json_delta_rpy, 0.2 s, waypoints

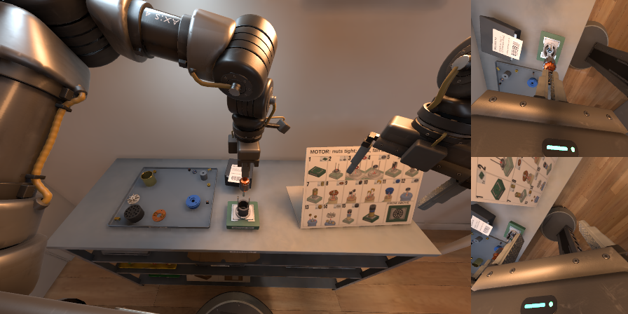R 359 -268 340, 0 0 -100, -64 -77 0, 110. L 431 13 264, 0 1 -100, -99 -11 0, 7. Base. Camera 132 8 589, 73 8 -67, 11 -99 0

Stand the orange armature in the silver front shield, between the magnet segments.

{"right": {"position": {"x": 0.8, "y": 0.8, "z": -0.1}}, "left": {"position": {"x": -0.1, "y": -0.7, "z": -22.5}, "rotation": {"roll": -0.2, "pitch": 0.1, "yaw": 0.0}, "grip": 0.00}}
